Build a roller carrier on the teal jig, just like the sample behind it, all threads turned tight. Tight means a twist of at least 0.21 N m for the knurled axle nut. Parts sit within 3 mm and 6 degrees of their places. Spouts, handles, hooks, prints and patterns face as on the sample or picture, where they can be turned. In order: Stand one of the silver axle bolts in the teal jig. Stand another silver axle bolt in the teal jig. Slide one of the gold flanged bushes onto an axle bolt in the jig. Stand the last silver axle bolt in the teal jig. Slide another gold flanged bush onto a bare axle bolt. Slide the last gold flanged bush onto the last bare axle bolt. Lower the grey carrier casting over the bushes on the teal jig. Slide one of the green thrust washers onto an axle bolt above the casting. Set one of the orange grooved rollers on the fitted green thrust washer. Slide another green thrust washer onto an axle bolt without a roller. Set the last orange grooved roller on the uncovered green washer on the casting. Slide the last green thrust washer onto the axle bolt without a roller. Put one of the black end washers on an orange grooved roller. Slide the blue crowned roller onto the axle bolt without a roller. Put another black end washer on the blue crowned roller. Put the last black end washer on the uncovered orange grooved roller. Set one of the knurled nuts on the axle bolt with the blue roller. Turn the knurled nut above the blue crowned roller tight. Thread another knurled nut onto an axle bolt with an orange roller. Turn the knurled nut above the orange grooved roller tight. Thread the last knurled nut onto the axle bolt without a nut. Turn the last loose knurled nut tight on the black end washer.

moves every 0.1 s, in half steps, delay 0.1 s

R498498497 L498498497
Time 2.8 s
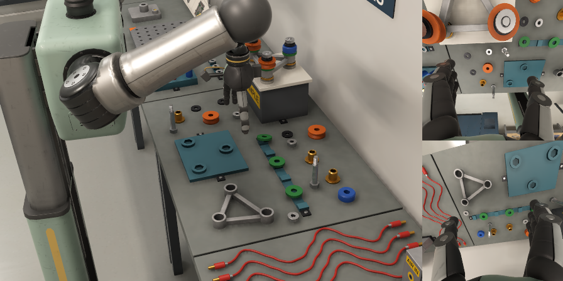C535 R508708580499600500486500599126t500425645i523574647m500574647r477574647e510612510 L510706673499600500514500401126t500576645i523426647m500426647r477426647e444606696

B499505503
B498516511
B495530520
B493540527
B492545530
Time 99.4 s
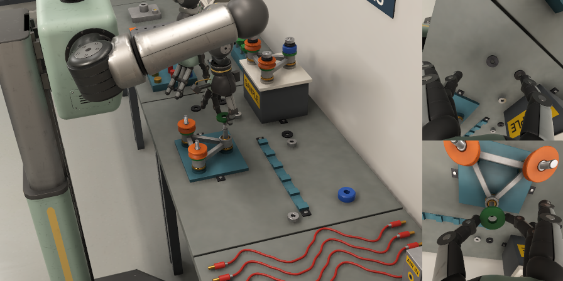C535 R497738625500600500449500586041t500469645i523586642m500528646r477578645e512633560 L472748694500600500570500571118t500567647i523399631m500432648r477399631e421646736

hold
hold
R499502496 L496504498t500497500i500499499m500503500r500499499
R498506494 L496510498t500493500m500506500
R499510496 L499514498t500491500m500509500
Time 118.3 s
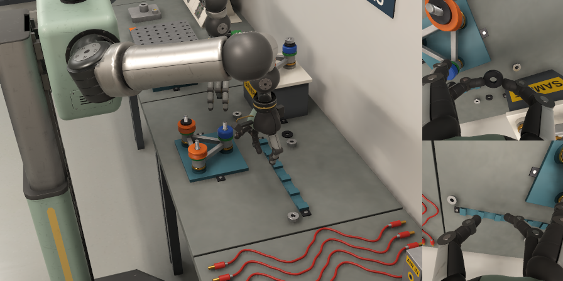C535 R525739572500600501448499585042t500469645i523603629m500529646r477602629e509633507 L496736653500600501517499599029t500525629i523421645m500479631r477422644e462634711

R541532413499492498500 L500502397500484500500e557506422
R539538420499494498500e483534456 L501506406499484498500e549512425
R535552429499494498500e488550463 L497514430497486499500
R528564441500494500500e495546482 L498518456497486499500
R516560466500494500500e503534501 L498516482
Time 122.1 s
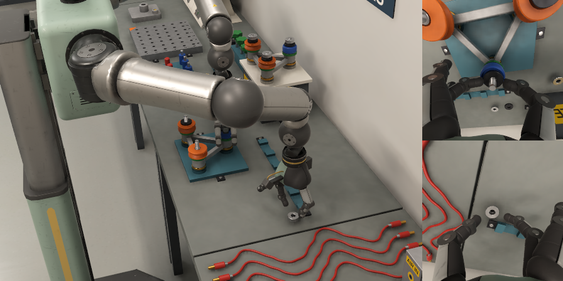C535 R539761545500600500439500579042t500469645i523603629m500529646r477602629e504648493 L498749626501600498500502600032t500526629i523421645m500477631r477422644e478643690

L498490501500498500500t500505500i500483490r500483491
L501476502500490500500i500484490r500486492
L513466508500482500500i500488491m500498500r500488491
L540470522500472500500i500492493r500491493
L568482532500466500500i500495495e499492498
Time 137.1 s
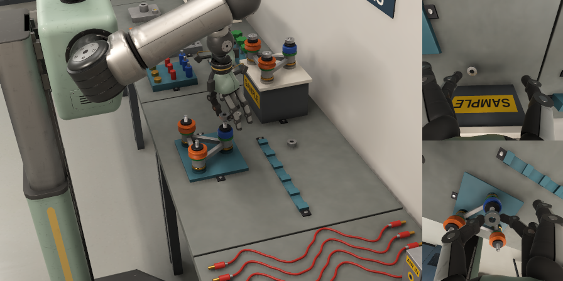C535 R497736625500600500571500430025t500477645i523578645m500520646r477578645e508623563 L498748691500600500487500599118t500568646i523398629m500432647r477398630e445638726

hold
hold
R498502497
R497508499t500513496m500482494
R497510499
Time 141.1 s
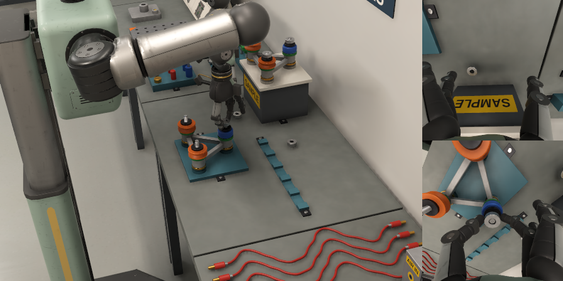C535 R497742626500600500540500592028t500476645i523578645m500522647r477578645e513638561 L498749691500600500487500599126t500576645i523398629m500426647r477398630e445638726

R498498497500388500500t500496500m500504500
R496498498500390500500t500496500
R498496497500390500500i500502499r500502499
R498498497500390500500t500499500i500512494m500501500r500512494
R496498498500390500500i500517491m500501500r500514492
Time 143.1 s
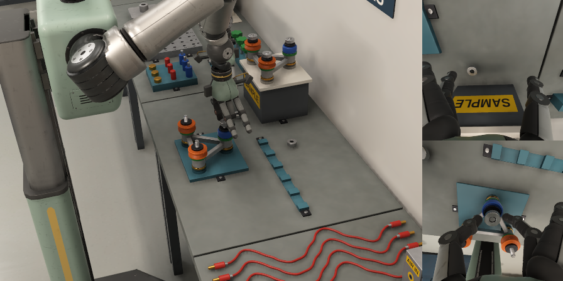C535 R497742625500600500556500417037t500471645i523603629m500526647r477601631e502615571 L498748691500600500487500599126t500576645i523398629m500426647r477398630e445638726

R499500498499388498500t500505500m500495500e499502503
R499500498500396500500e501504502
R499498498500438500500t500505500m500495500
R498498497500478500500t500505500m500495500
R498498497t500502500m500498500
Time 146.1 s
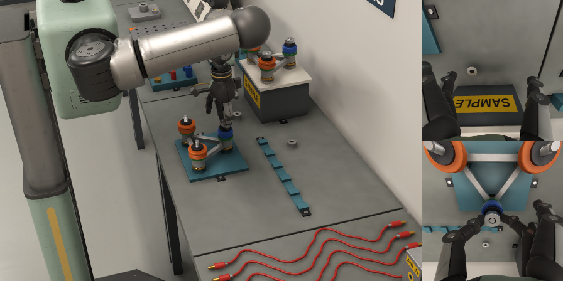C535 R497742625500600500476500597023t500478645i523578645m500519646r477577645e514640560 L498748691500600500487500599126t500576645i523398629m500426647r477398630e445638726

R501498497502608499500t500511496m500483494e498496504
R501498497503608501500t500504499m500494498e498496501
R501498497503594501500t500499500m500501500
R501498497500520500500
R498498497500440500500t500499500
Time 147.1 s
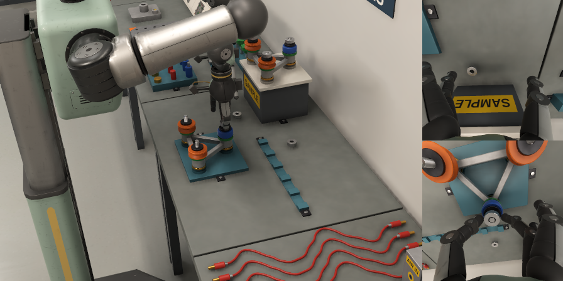C535 R497742625500600500476500597034t500473645i523582643m500524647r477581644e512634562 L498748691500600500487500599126t500576645i523398629m500426647r477398630e445638726

R498498497499396498500t500499500i500513491r500516489
R498498497499398498500t500501500i500512491r500511492
R498498497500396500500r500507494e487472513
R498496497500394500500
R499496496500396500500i500502498r500501499
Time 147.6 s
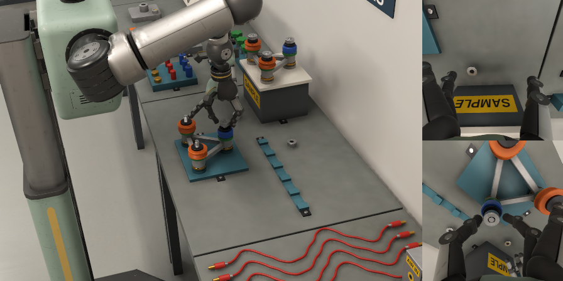C535 R497742625500600500406500535037t500472645i523601631m500526647r477601631e509627565 L498749691500600500487500599126t500576645i523398629m500426647r477398630e445638726

R499498496499396498500
R498498497499396498500i500501499e483472518
R498500497500396500500r500504497
R498498497500396500500
R498498497499398498500r500502498e480474520
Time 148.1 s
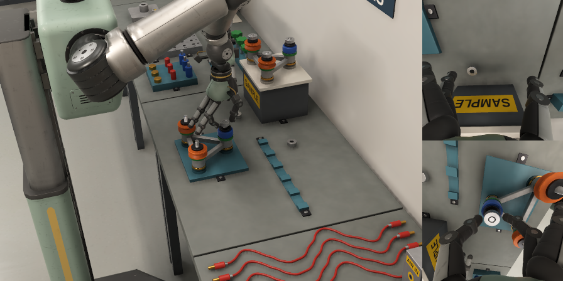C535 R497742625500600500419500441037t500472645i523602629m500526647r477602630e505619568 L498748691500600500487500599126t500576645i523398629m500426647r477398630e445638726

R501498497499398498500e485484514
R501498497500396500500e494494506
R501498497500396500500e502502499
R501498497500398500500e501502502
R501500497500396500500e505508497
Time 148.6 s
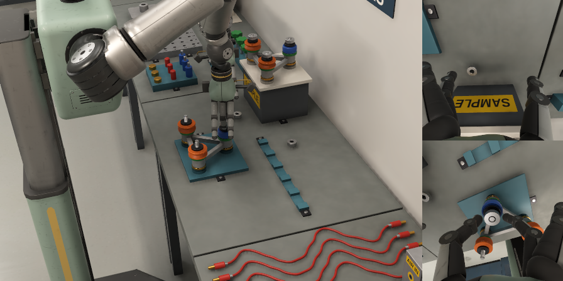C535 R497742625500600500503500400037t500472645i523603629m500526647r477603629e502615571 L498748691500600500487500599126t500576645i523398629m500426647r477398630e445638726

R501498497499396498500
R499498498499396498500e501504502
R497498499500398500500
R498500497500396500500e503506498
R501498497499396498500
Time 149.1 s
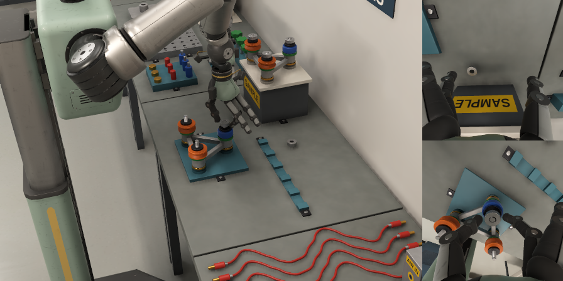C535 R497742625500600500584500446037t500472645i523603629m500526647r477603629e502615571 L498748691500600500487500599126t500576645i523398629m500426647r477398630e445638726

R499500498500396500500t500502500m500498500
R497498499500396500500t500506500m500495500
R497498499500404500500
R497498499500440500500t500505500m500495500
Rm500495500
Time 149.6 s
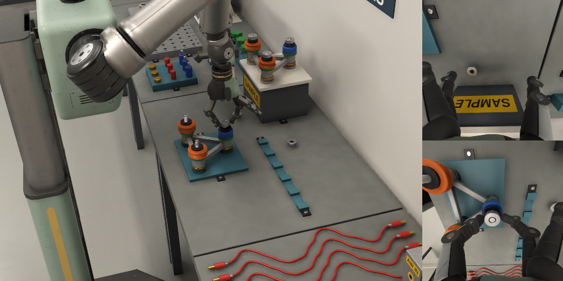C535 R497742625500600500594500534028t500476645i523603629m500522647r477603629e498611575 L498748691500600500487500599126t500576645i523398629m500426647r477398630e445638726

Rt500500499m500495500
Rt500506498i500499501m500492497r500498501
R501500497500508500500t500512496i500494505m500485494r500494505
R498500497500546500500t500517494m500479491r500494505
R498498497502588499500i500494505r500494505
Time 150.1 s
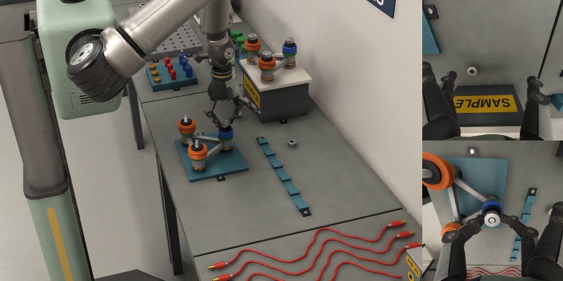C535 R497742625500600500595500532024t500477645i523600632m500519646r477599632e498611575 L498748691500600500487500599126t500576645i523398629m500426647r477398630e445638726

R499498496502606499500i500494505m500479491r500494505
R499498496500610500500i500494505r500493505
R498498497501608502500i500493505r500493504
R498498497503610501500i500494504r500493504
R498498497500610500500r500493504e517526486
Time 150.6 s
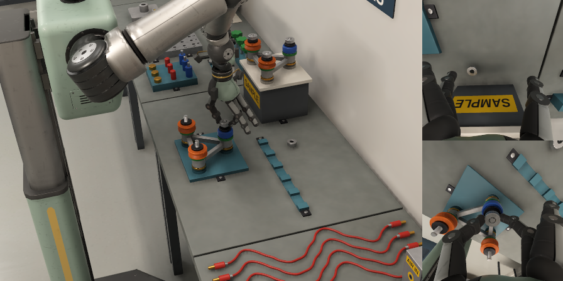C535 R498742625500600500578500438023t500478645i523591639m500519646r477589639e504618569 L498748691500600500487500599126t500576645i523398629m500426647r477398630e445638726

R497498495500610500500i500496502r500493504
R496498498500610500500i500496502r500493504
R496498498500610500500i500496502r500493503
R496498498500610500500i500496502
R496498498503610501500i500496502e511528488
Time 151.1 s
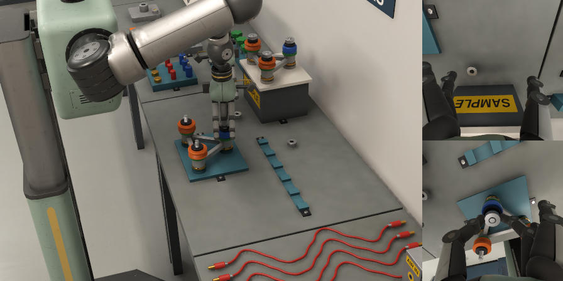C535 R497742625500600499487500401023t500478645i523584642m500519646r477579644e509626565 L498749691500600500487500599126t500576645i523398629m500426647r477398630e445638726

R496498498503610501500
R497498499500610500500i500497501
R497498499500612500500
R497498499502610499500i500497501e507528496
R497498499502610499500
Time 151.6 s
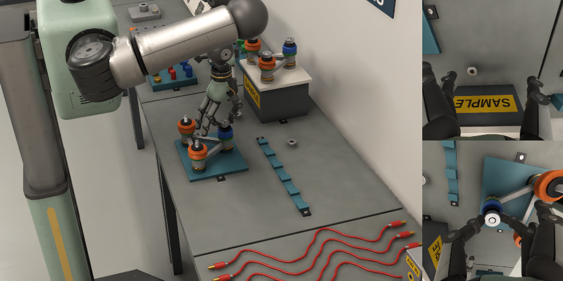C535 R497742625500600500408500462023t500478645i523579644m500519646r477577645e512634562 L498748691500600500487500599126t500576645i523398629m500426647r477398630e445638726

R497498499501610502500
R499498498501610502500e504520495
R500498500502610499500e499500503
R498498501502608499500e499502503
R500498500500612500500e499496503
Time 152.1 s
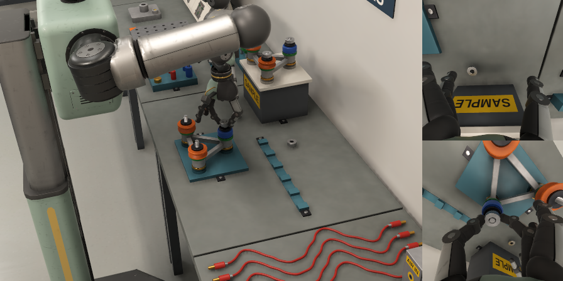C535 R497742625500600500419500559023t500478645i523578645m500519646r477577645e513639561 L498748691500600500487500599126t500576645i523398629m500426647r477398630e445638726

R501498497501612502500e500500500
R501498497503612501500e500508500
R501498497502612499500e500502500
R501498497500610500500t500512496m500484494
R499498498501608502500t500504499m500494498e500502500
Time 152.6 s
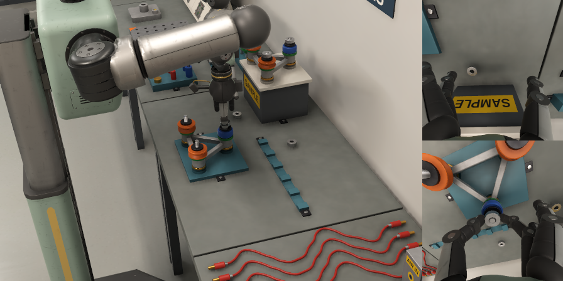C535 R497742626501600500511500599023t500478645i523578645m500519646r477577645e513640561 L498748691500600500487500599126t500576645i523398629m500426647r477398630e445638726

R499498498503596501500t500499500m500501500e498492501
R499498498500522500500
R498498497500440500500t500499500
R498498497500404500500m500501500e494476506
R498498497500396500500t500498500i500502499m500503500r500502499
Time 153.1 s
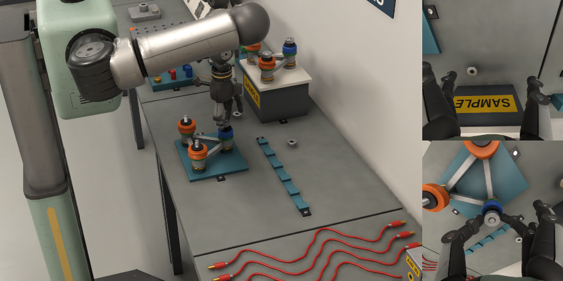C535 R497742626500600500529500596028t500476645i523578645m500521646r477577645e513638561 L498748691500600500487500599126t500576645i523398629m500426647r477398630e445638726

R497498499499396498500t500496500i500509495m500505500r500509496
R497498499499396498500t500495500i500514492r500513493
R498498497500396500500i500514492r500517490
R497498495500396500500t500499500i500511493r500515490
R497498495500396500500i500509493r500512492
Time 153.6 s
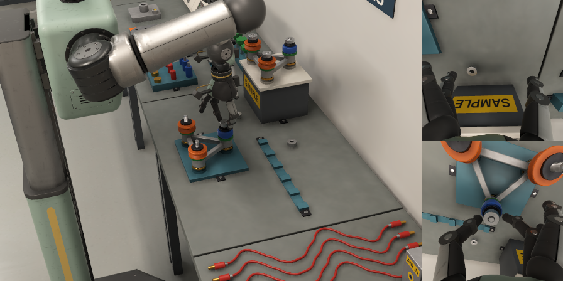C535 R497742626500600500436500577037t500471645i523592637m500526646r477593637e511631563 L498749691500600500487500599126t500576645i523398629m500426647r477398630e445638726

R496498498500398500500i500508494e489474512
R498498497500396500500i500506495r500503497
R498498497499396498500i500504497r500502498
R499498498499398498500e485472517
R498498497500396500500r500503498
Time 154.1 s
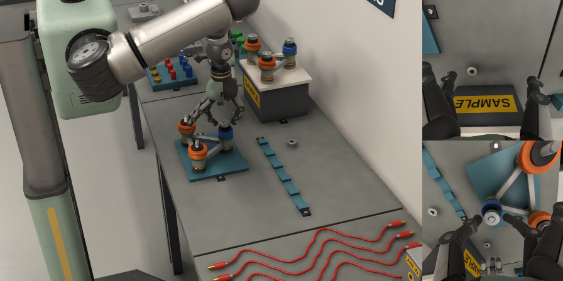C535 R497742625500600500400500490037t500471645i523602630m500526646r477600632e508624566 L498748691500600500487500599126t500576645i523398629m500426647r477398630e445638726

R499498496500398500500r500504497e482472516
R499498496500396500500r500502498
R498498497500396500500
R498498497500398500500
R501498497499396498500r500502498e496496505
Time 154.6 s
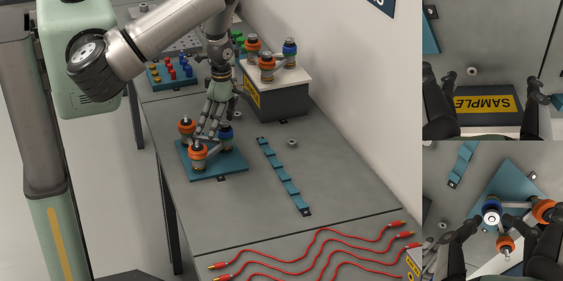C535 R497742625500600500452500412037t500471645i523602629m500526646r477601631e503617570 L498748691500600500487500599126t500576645i523398629m500426647r477398630e445638726

R501498497499398498500e503504501
R501500497500398500500e502504499
R501500497500398500500e500500500
R499498498500398500500e502502499
R499498498500396500500e499500503
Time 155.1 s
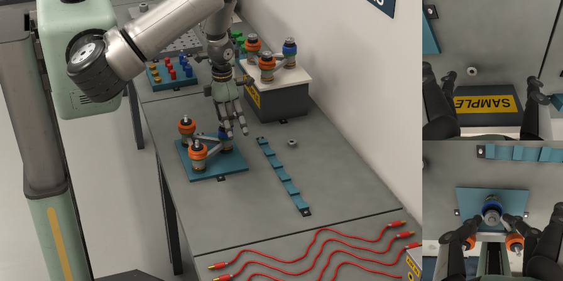C535 R497742625500600500546500411037t500471645i523602629m500526646r477601631e502616571 L498748691500600500487500599126t500576645i523398629m500426647r477398630e445638726

R499500498500396500500e503506501
R499498498499396498500
R499498498499398498500
R499498498500396500500t500502500m500498500r500502498
R497500499500396500500t500506500m500495500
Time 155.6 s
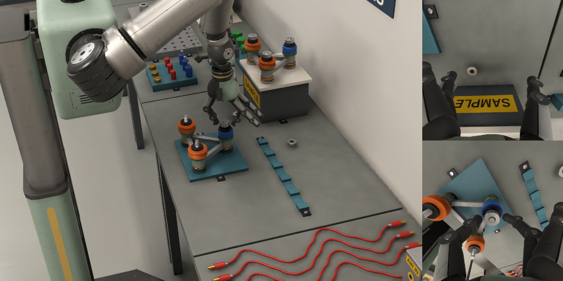C535 R497742625500600499599500488037t500471645i523602629m500526646r477601631e501614573 L498748691500600500487500599126t500576645i523398629m500426647r477398630e445638726

R497500499500404500500
R499498498500440500500t500506500m500495500
Rt500506500m500495500
R499498496500496500500t500501500m500495500
Rt500504499m500496499
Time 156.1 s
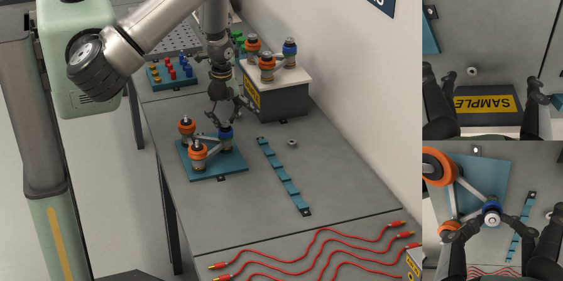C535 R497742625500600500590500543026t500477646i523602629m500521647r477600632e497610576 L498748691500600500487500599126t500576645i523398629m500426647r477398630e445638726

Rt500509497i500496503m500488496r500500499
R499500498502510499500t500515494i500494505m500480491r500497502
R499500498502548499500t500516494i500494505m500478491r500494504
R499498496500588500500t500517494i500494505m500478491r500495504
R499498496501604502500t500516494i500494505r500497502
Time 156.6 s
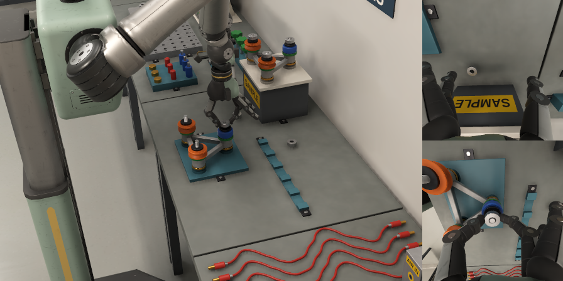C535 R497742625500600500598500520023t500478645i523597634m500519646r477592638e498611575 L498748691500600500487500599126t500576645i523398629m500426647r477398630e445638726

R499498496503608501500i500493505r500499501
R499498496500610500500i500493504r500499501
R497498495500610500500i500495503r500498501
R498498497500608500500i500494503r500498501
R498498497501610502500i500493504e516528485
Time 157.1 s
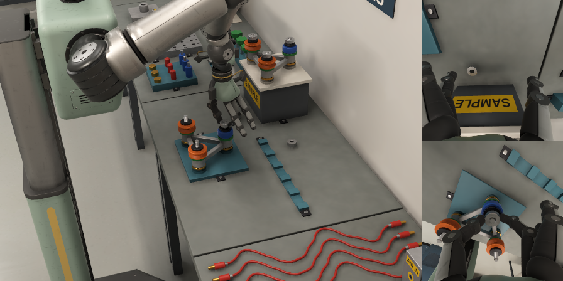C535 R498742625500600500568500427023t500478645i523588640m500519646r477588641e505619569 L498748691500600500487500599126t500576645i523398629m500426647r477398630e445638726

R498498497503610501500
R495498496502610499500i500495503
R496498498500610500500
R496498498500612500500
R497498499501608502500e511526491
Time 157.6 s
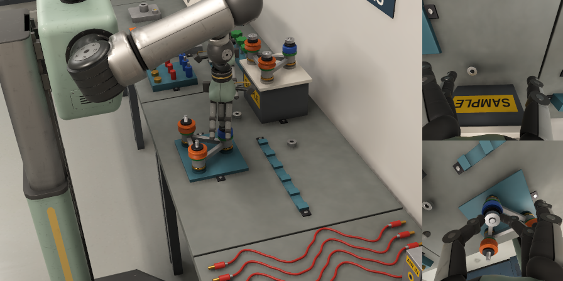C535 R497742625500600500471500404023t500478645i523580645m500519646r477584643e509627565 L498748691500600500487500599126t500576645i523398629m500426647r477398630e445638726

R497498499501610502500
R497498499502612499500
R497498499502610499500
R497498499500610500500
R497498499500610500500e507528496
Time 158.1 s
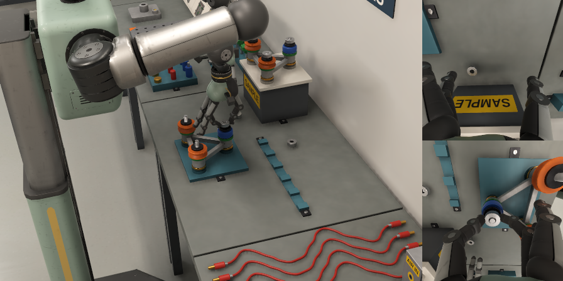C535 R497742625500600500403500476023t500478645i523580645m500519646r477584643e512635561 L498748691500600500487500599126t500576645i523398629m500426647r477398630e445638726

R497498499502610499500
R500498500502610499500e502510499
R500498500501610502500e500500500
R500498500501610502500e502506496
R499498498502610499500e500498500
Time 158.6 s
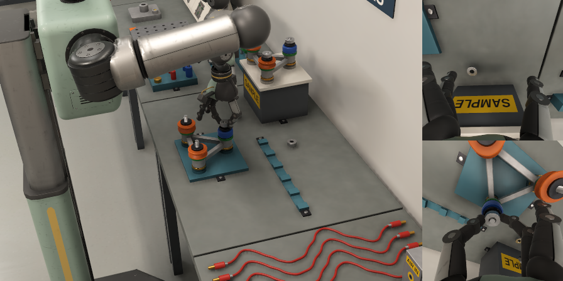C535 R497742625500600500430500571023t500478645i523580645m500519646r477584643e513640561 L498748691500600500487500599126t500576645i523398629m500426647r477398630e445638726

R501498497502612499500e500500500
R501498497500610500500e499500503
R501498497501610502500t500512496m500483494r500504498e500500500
R501498497501612502500t500504499m500494498r500501499
R501498497500594500500t500499500m500501500r500499500
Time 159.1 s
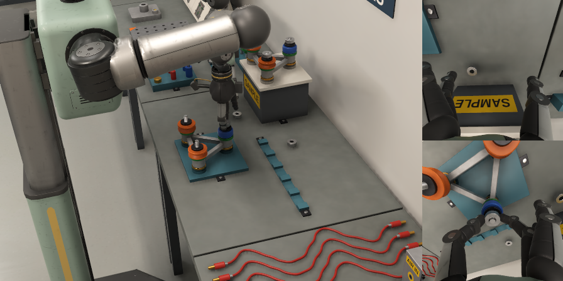C535 R497743626500600500526500597024t500478645i523580645m500519646r477585642e514640560 L498749691500600500487500599126t500576645i523398629m500426647r477398630e445638726

R501498497500522500500r500499501e499502503
R498498497500442500500t500499500
R496498498500404500500m500501500
R494498499500398500500t500497500i500504498m500503500r500502499e494474509
R496498498499398498500t500495500i500510494m500506500r500508495
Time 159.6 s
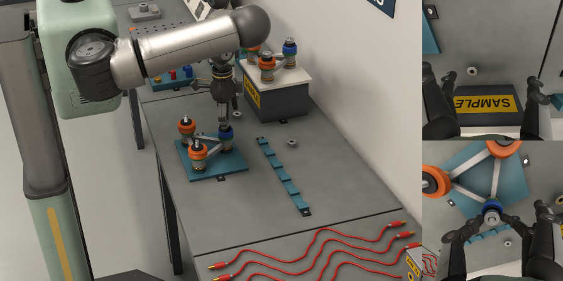C535 R497742625500600500505500600028t500475645i523580645m500521647r477585643e513639561 L498748691500600500487500599126t500576645i523398629m500426647r477398630e445638726

R499498498501396497500i500513492m500505500r500512491
R498498497500398500500t500498500i500513492m500503500r500508494e493474507
R497498495500398500500i500513491r500511491
R498498497500396500500i500510492r500511491
R498498497500398500500r500509492e487472516
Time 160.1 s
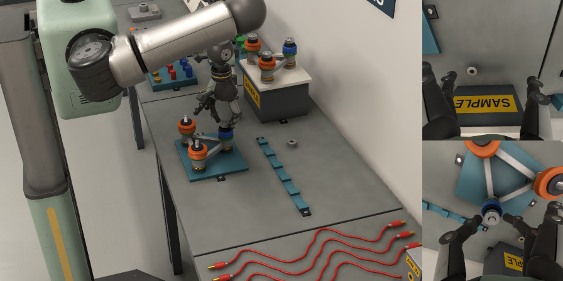C535 R497742625500600500420500561037t500472645i523598634m500526647r477594636e511632563 L498748691500600500487500599126t500576645i523398629m500426647r477398630e445638726

R498496497499398498500r500507494
R498498497499396498500i500504496r500504496
R498498497500396500500
R499498496500398500500e485472514
R499498496500396500500
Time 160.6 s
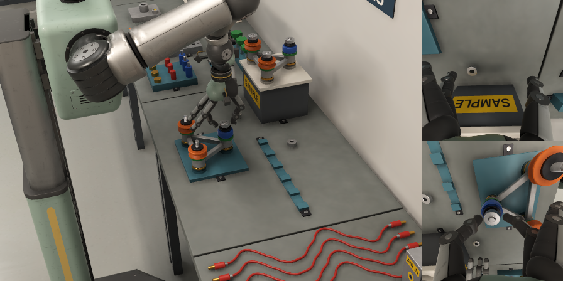C535 R497742625500600500405500468037t500472645i523600632m500526647r477601630e508624566 L498748691500600500487500599126t500576645i523398629m500426647r477398630e445638726

R498498497499400498500
R498498497499400498500
R501498497500398500500e480474518
R499498498500398500500e488484510
R501498497500396500500e496496505
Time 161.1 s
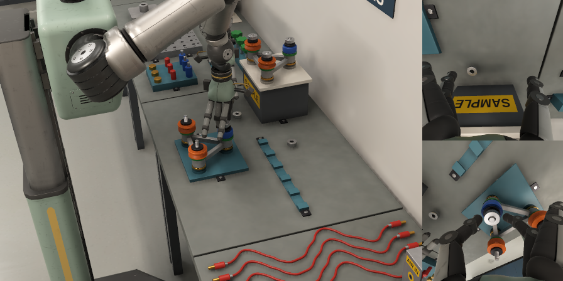C535 R497742625500600500472500404037t500472645i523600632m500526647r477602629e503616571 L498749691500600500487500599126t500576645i523398629m500426647r477398630e445638726

R501498497500396500500e505506497
R501498497500398500500
R499500498499398498500e503506501
R499498498499398498500
R499498498500396500500e502504499
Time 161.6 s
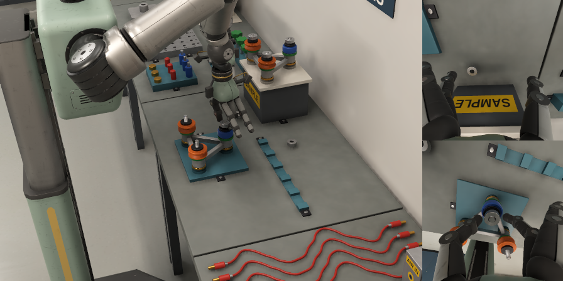C535 R497742625500600500564500423037t500472645i523600632m500527647r477602629e503616571 L498749691500600500487500599126t500576645i523398629m500426647r477398630e445638726

R499498498500398500500
R499500498500396500500
R499500498500398500500
R497500499500398500500
R497498499501404497500
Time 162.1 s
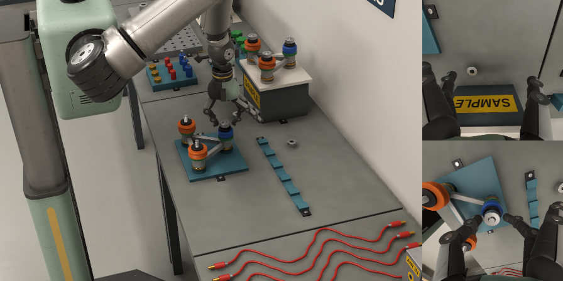C535 R498742625500600500600500509037t500472645i523600632m500527647r477602629e500613574 L498748691500600500487500599126t500576645i523398629m500426647r477398630e445638726

R498498497500442500500
R499498496500480500500
R501498497
hold
Rt500503500i500503497m500498500
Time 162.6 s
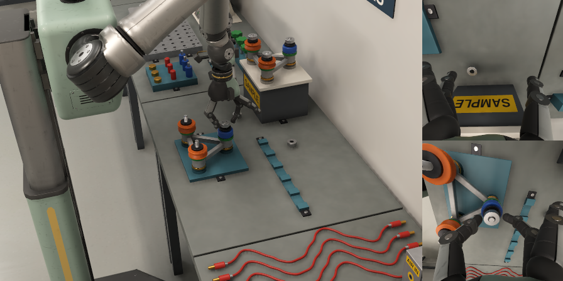C535 R498742625500600500590500544037t500472645i523600632m500527647r477602629e497610576 L498748691500600500487500599126t500576645i523398629m500426647r477398630e445638726

R498500497t500506500m500495500
R498502497m500495500
Rt500506500i500503497m500495500
Rt500501500m500495500
Rm500495500
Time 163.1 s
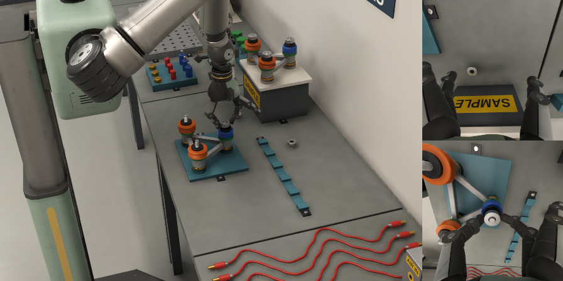C535 R497743625500600500590500544027t500476646i523599632m500521647r477602629e497610576 L498748691500600500487500599126t500576645i523398629m500426647r477398630e445638726

Rt500504499m500496499
Rt500511497i500501499m500488496r500497503
R499500498500508500500t500517494i500498501m500481492r500495504
R501500497500544500500t500518494i500495504m500479491r500494505
R499498496500584500500i500495504m500478491r500494505
R499498496503602501500t500517494i500496503r500494505
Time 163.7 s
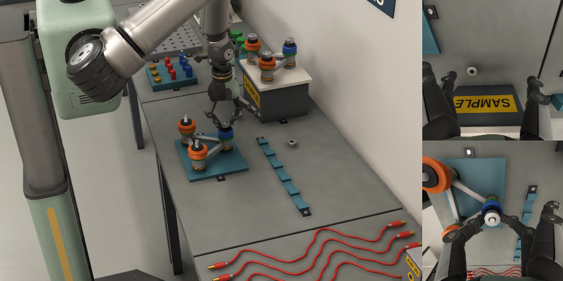C535 R498743625500600500598500522023t500478645i523593637m500519646r477597633e498611575 L498748691500600500487500599126t500576645i523398629m500426647r477398630e445638726

R499500496503606501500r500493505
R499498496500606500500i500498501r500493504
R498498497500606500500i500498501r500493504
R498500497500608500500r500493504e517526486
R498498497500606500500i500496502r500493504
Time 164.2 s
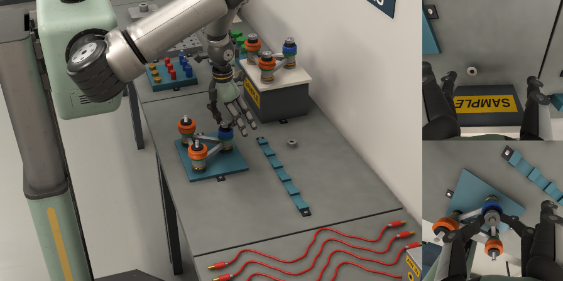C535 R498743625500600500571500430023t500478645i523589640m500519646r477587640e505619569 L498748691500600500487500599126t500576645i523398629m500426647r477398630e445638726

R498498497500606500500i500495503r500493504
R498500497502606499500i500495503r500493503
R498498497502606499500
R498498497501606502500e512528490
R496500498501606502500
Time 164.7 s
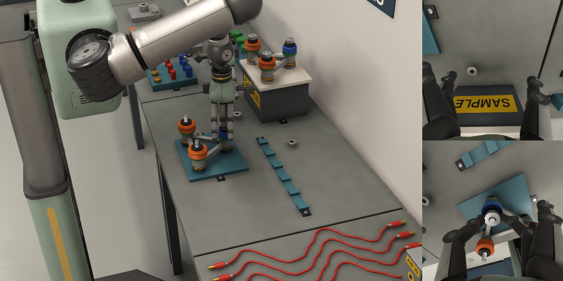C535 R497743625500600500479500402023t500478645i523583643m500519646r477578645e509627565 L498748691500600500487500599126t500576645i523398629m500426647r477398630e445638726

R497498499500606500500
R499498498500606500500
R499500498502606499500e510528489
R498498497502606499500
R499498498500608500500
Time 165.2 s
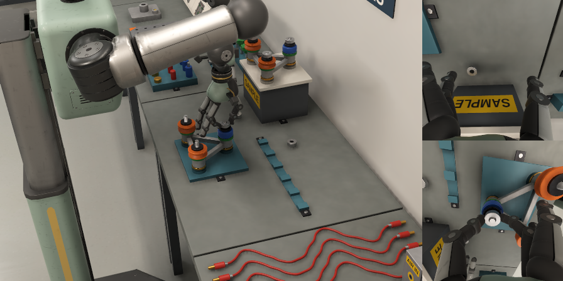C535 R497743625500600500406500465023t500478645i523583643m500519646r477577645e512634562 L498749691500600500487500599126t500576645i523398629m500426647r477398630e445638726

R499498498501606502500e506526494
R499498498502606499500
R499498498502606499500e502510499
R499498498500606500500e499498503
R499498498500606500500e499500503
